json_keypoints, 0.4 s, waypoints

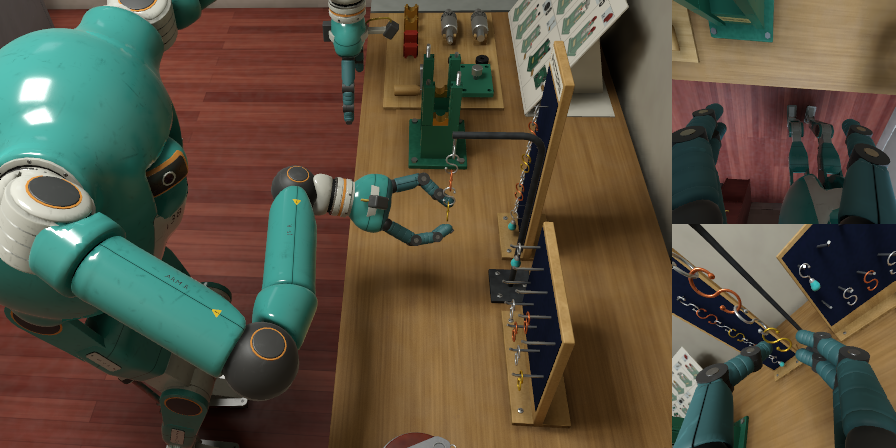R 589 -59 180, 97 2 -25, -14 -77 -62, 25, tips 0 -21 145, 12 21 147, -12 21 147. L 434 200 229, 0 0 -100, 0 -100 0, 126, tips 0 75 145, 12 -74 147, -12 -74 147. Base. Camera 514 -759 940, -9 66 -74, 100 7 -6
{"right": {"points": [473.0, -61.2, 209.4, 592.4, -41.6, 193.4, 585.9, -76.4, 165.6], "thumb": [0.0, -21.4, 145.2], "index": [11.5, 21.1, 147.3], "middle": [-11.5, 20.6, 146.6]}, "left": {"points": [434.1, 200.4, 348.7, 434.1, 127.3, 228.7, 434.1, 273.4, 228.7], "thumb": [0.0, 75.1, 145.4], "index": [11.5, -74.1, 146.5], "middle": [-11.5, -74.1, 146.5]}, "base": [0.0, 0.0, 0.000]}

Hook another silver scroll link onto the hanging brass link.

{"right": {"points": [470.9, -61.1, 209.4, 590.4, -41.3, 193.6, 583.8, -76.5, 165.4], "thumb": [0.0, -21.5, 145.2], "index": [11.5, 21.0, 146.3], "middle": [-11.5, 21.0, 146.6]}, "base": [0.2, -0.1, 0.000]}
